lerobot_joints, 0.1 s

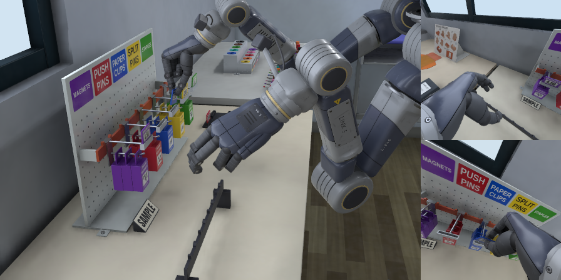R joints -14 62 -25 73 0 -93 49, 623 40 1042, 13 17 -98, 98 -19 9, 0, tips 15 36 124, 18 50 125, 7 45 63, -10 43 56, -22 42 51. L joints 12 33 29 124 7 -108 25, 452 370 1033, 45 -35 -82, -62 -79 0, 59, tips 15 -10 124, 24 -84 125, 6 -84 126, -10 -40 66, -22 -39 59. Torso joints 570. Base. Camera 283 1089 1388, 22 -89 -40, -97 -22 -3
{"right_j1.pos": -14.3, "right_j2.pos": 61.7, "right_j3.pos": -25.2, "right_j4.pos": 72.9, "right_j5.pos": -0.1, "right_j6.pos": -93.3, "right_j7.pos": 48.8, "right_grip.pos": 0, "right_thumb_x.pos": 15.4, "right_thumb_y.pos": 36.5, "right_thumb_z.pos": 124.1, "right_index_x.pos": 17.5, "right_index_y.pos": 49.6, "right_index_z.pos": 125.0, "right_middle_x.pos": 6.5, "right_middle_y.pos": 45.0, "right_middle_z.pos": 63.0, "right_ring_x.pos": -10.4, "right_ring_y.pos": 43.0, "right_ring_z.pos": 56.1, "right_little_x.pos": -22.1, "right_little_y.pos": 41.9, "right_little_z.pos": 50.7, "left_j1.pos": 12.0, "left_j2.pos": 32.6, "left_j3.pos": 29.2, "left_j4.pos": 123.9, "left_j5.pos": 6.5, "left_j6.pos": -108.1, "left_j7.pos": 24.9, "left_grip.pos": 62, "left_thumb_x.pos": 15.3, "left_thumb_y.pos": -9.6, "left_thumb_z.pos": 124.2, "left_index_x.pos": 24.0, "left_index_y.pos": -83.7, "left_index_z.pos": 125.4, "left_middle_x.pos": 6.4, "left_middle_y.pos": -83.7, "left_middle_z.pos": 125.7, "left_ring_x.pos": -9.6, "left_ring_y.pos": -39.8, "left_ring_z.pos": 66.0, "left_little_x.pos": -21.5, "left_little_y.pos": -39.1, "left_little_z.pos": 59.1, "t1.pos": 569.8, "forward.pos": 0.0, "left.pos": 0.0, "turn_left.pos": 0.0}

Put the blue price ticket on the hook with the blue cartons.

{"right_j1.pos": -14.2, "right_j2.pos": 61.5, "right_j3.pos": -25.2, "right_j4.pos": 73.1, "right_j5.pos": -0.1, "right_j6.pos": -93.2, "right_j7.pos": 48.7, "right_grip.pos": 0, "right_thumb_x.pos": 16.9, "right_thumb_y.pos": 45.9, "right_thumb_z.pos": 121.2, "right_index_x.pos": 18.0, "right_index_y.pos": 46.0, "right_index_z.pos": 123.8, "right_middle_x.pos": 6.5, "right_middle_y.pos": 45.0, "right_middle_z.pos": 62.9, "right_ring_x.pos": -10.7, "right_ring_y.pos": 42.5, "right_ring_z.pos": 55.6, "right_little_x.pos": -21.7, "right_little_y.pos": 41.9, "right_little_z.pos": 50.8, "left_j1.pos": 12.0, "left_j2.pos": 32.6, "left_j3.pos": 29.2, "left_j4.pos": 123.8, "left_j5.pos": 6.5, "left_j6.pos": -108.1, "left_j7.pos": 24.9, "left_grip.pos": 61, "left_thumb_x.pos": 15.4, "left_thumb_y.pos": -9.3, "left_thumb_z.pos": 124.3, "left_index_x.pos": 24.0, "left_index_y.pos": -83.1, "left_index_z.pos": 125.4, "left_middle_x.pos": 6.4, "left_middle_y.pos": -83.9, "left_middle_z.pos": 125.7, "left_ring_x.pos": -9.6, "left_ring_y.pos": -39.9, "left_ring_z.pos": 65.8, "left_little_x.pos": -21.4, "left_little_y.pos": -39.1, "left_little_z.pos": 59.1, "t1.pos": 569.8, "forward.pos": 0.0, "left.pos": 0.1, "turn_left.pos": 0.0}
